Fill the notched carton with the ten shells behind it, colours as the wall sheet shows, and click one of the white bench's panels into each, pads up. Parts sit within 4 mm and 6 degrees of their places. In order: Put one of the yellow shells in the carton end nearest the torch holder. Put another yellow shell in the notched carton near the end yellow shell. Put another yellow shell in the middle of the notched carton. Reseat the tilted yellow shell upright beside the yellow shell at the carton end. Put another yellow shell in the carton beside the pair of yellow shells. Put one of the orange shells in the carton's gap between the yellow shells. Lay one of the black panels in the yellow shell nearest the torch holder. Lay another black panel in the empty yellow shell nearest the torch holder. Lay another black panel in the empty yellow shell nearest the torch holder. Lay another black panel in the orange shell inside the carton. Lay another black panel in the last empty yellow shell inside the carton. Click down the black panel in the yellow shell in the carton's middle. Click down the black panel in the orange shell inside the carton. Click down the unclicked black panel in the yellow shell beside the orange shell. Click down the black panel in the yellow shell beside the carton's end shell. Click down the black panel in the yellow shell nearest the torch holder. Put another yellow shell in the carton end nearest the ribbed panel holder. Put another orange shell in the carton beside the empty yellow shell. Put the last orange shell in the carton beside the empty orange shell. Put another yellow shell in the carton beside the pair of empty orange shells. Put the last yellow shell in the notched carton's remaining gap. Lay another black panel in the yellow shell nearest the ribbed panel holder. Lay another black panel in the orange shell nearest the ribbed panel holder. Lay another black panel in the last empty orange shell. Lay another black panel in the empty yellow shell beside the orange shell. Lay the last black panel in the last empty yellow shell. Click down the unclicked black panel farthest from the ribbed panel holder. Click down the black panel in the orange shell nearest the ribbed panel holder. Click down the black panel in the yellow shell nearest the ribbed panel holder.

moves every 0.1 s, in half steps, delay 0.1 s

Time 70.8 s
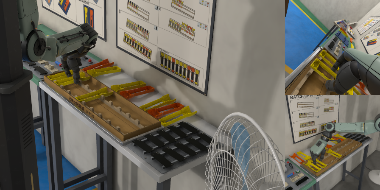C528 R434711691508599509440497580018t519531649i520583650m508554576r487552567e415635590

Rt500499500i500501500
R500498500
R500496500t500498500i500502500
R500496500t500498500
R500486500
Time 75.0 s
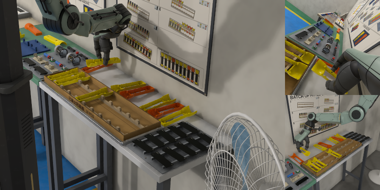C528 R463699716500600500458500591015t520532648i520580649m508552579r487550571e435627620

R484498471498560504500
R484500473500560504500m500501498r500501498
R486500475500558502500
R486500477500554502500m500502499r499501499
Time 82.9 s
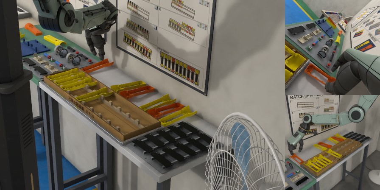C528 R458702731515598511439500579023t519527648i520586650m508552590r487549579e434623629

hold
R500500500500498500500
hold
hold
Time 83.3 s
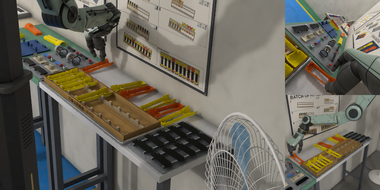C528 R458703731515598512437500578023t519527648i520586650m508552590r487549579e435622630

R496520500500502500500
R492540501
R494544500
R498538502
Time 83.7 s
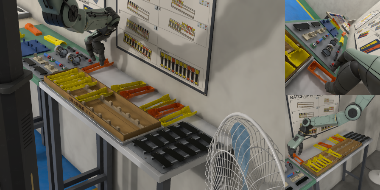C528 R457710731515598512438500578023t519527648i520586650m508552590r487549579e436621632

R500522500500502500500
hold
R500500500
hold
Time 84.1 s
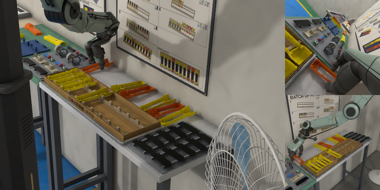C528 R457713731515598512438500579023t519527648i520586650m508552590r487549579e436620634

hold
hold
hold
Rt500503500i500498500
Rt500504500i500496500
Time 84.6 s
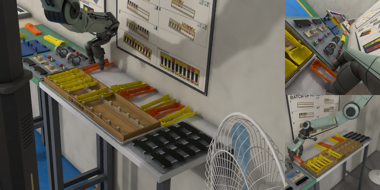C528 R457713731515598512438500579022t519527648i520586650m508552590r487549579e436620634

Rt500504500
Rt500503500i500496500
Rt500501500i500499500
Rt501505499i501495499m500500498r500500499
Rt501510498i501490498m500499496r500500496
Rt501511497i502489497
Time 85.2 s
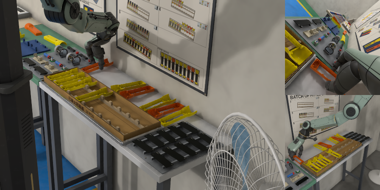C528 R457713731515598512438500579017t520531648i520582650m508552588r487549578e436620634

R500486500t501512498i502488498m500500496r500500496
R500464500m500500496r500500497
R499450492m500500496r500500497
R498446474i501489497m500500496r500501497
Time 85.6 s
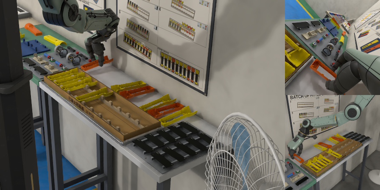C528 R457707731515598512438500579015t520532649i521581650m508552583r487549573e435623630

R497448458498500500500
R493468426496500502500t501511497m500500496r500501497
R491490394496500504500
R490502374496502504500m500501497r500501497
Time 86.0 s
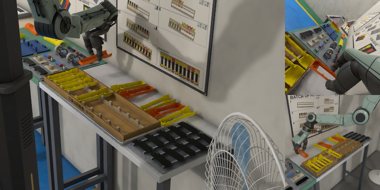C528 R455699716514598511439500579015t520532648i520581650m508552578r487550570e429630614

R490502370496502504500
R488504371496502504500
R488504375494500504500m500501499r500501499
R488506379494500504500
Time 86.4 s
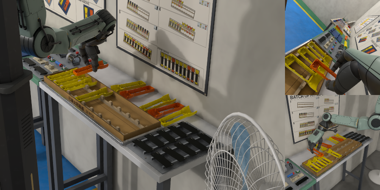C528 R453699687511599509440499580015t520532648i520580650m508553576r487551568e418635593

R491510388494502504500
R493518418
R495524454
R499520480
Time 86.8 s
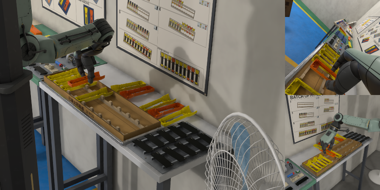C528 R451702670509599507440499580016t520532648i520580650m508554576r487552567e409635582

hold
R500502500
hold
R500502498
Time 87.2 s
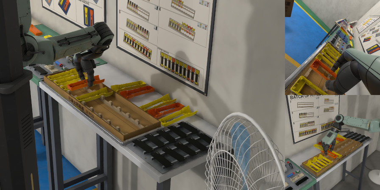C528 R451704669509599507440500580016t520532648i520580650m508554576r487552567e409635582

R500516498
R500534500
R500536500500502502500
R500530500
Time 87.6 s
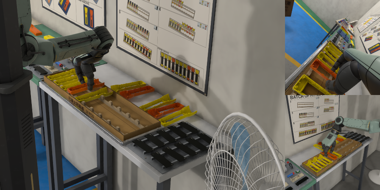C528 R451709669508599506441500580016t520532648i520580650m508554576r487552567e410635583

R500518498
hold
hold
R500502500t500510498i501491498
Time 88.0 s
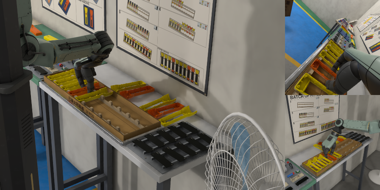C528 R451711668508599507441500581016t520532648i520581650m508554576r487552567e410635583

Rt500504499i500496499
Rt500499500i500501500
R500500500
Rt500499500
R500498500t500499500i500501500
Rt500498500
R500494500t501497500i500502500
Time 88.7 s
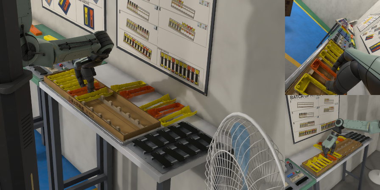C528 R451711669508599506441500581019t519531648i520583650m508554576r487552567e410635583

R500474500
R504454496500502500500
R516450473500512500500t500498500m500499505r500498504
R529456450500522502500t499499500m500498508r500497507
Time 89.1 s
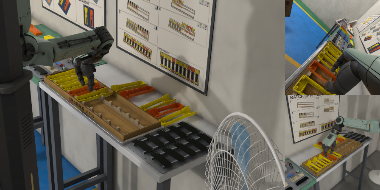C528 R452704668509599507442500582022t520528648i520585650m508554576r487551567e407635581

R529472450500522502500m500498509r500497508
R522488463500516500500m500500507r500499507
R513498481500508500500m500501505r500500505
Rm500500503
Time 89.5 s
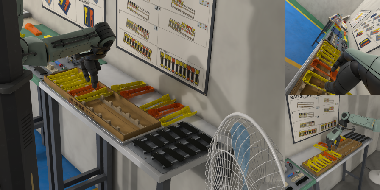C528 R457699658509599506454498589022t520527648i520585650m508552586r487548577e402635578

R500500500m499500502r500500502
hold
Rt500499500i499501500m500501501
Rt500495501i499506501
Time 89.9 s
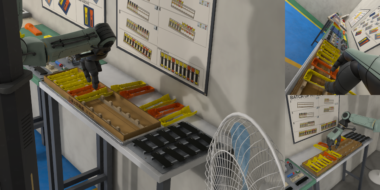C528 R457699658508599506454498589022t519527648i520585650m508552589r487548579e402635578

Rt500484502i499519502
Rt500471501i500530500
Rt500469499i500531498
Rt500476497i501520497
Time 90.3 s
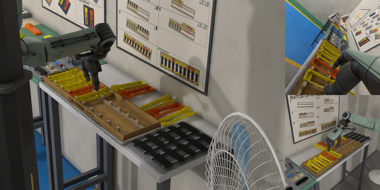C528 R457699658508599506454499589057t519505650i519611651m508553589r487548580e402635578

hold
hold
hold
R511502483500508500500t500506501i500499500
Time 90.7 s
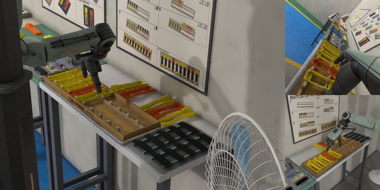C528 R457699658509599506454498589082t519488647i520625648m508553589r487548580e402635578

R522504463500518502500t500510501i499496501
R534504440500528502500t500512501i499493501
R545504423500534502500t500511500i500490501
R549506417500536502500t500510500i500489501
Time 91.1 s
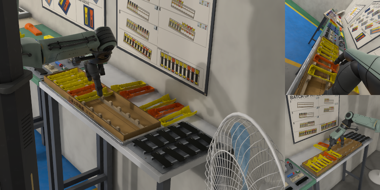C528 R463700648508600505469497595067t519499649i519618650m508553589r487548580e396634578

R551508417500538500500t500510500i500490500
R551508417500538500500t500509496i500490500
R551506417500538500500t501511489i500490496
R551506417498538500500t501510484i500490490
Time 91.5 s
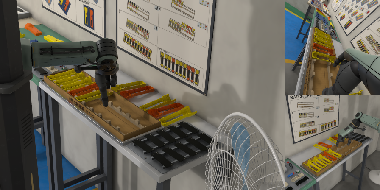C528 R474701629508600506497495600047t520512647i519605650m508553589r487548580e391633583

R550508413498538502500i501490486
R554508408500540502500t501506490i502491484
R560508404500544500500t502507495i503491490
R564508398498546500500t501508497i502491495
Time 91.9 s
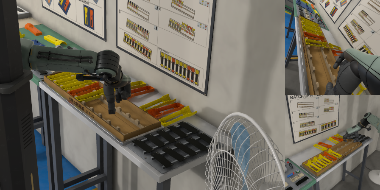C528 R485703610508600505527493596029t521523630i521590632m508553589r487548580e395634589

R563508392500548502500t501508499
R565508390500550500500t500498500i500499499
R565508394500548500500t500493501i500500501
R560510402500544500500t500496500i500497501
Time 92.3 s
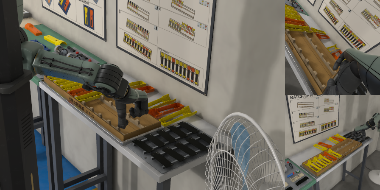C528 R499705586508600504560492580021t522528629i523584630m508553589r487548580e404635590

R549514421500536500500t500503500
R531522450498524500500
R516522475498512498500t500505500
R505512492
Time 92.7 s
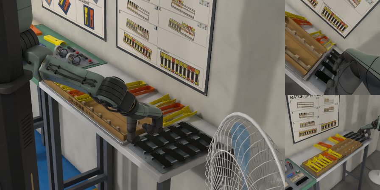C528 R507709572508600504576491564019t522528629i523580631m508553589r487548580e410635587

Rt500502499i500497499m500500499r500500499
R500500500498500500500t500499500i500500499m499500500r500500501
Rt500500499m500500501r500500501
Rt500502500i500502500m500500501r500500501
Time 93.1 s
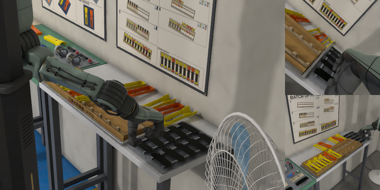C528 R508710571509600503577491564017t522530629i523579630m508553589r487548580e410635587

R502506500t500502500
R502524502
R502534504
R502532502
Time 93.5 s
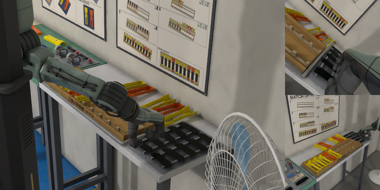C528 R508713571509600503577491564016t522532629i523581630m508553590r487548580e411635587

R502524500
R500512500
hold
hold
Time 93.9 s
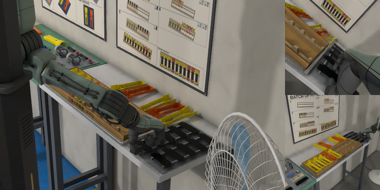C528 R508717571509600503577491564016t522532629i523581630m508553590r487548580e412635586

hold
Rt500502500i500498500
Rt500505500i500496500
Ri500496500
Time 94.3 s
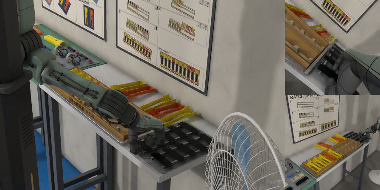C528 R508717571509600503577491564013t522534629i523579630m508553590r487548580e412635586

Ri501496500
Rt500497500i500500501
Rt500499499i500498499m500500499r500500499
Rt500502498i500496498m500499496r500500496
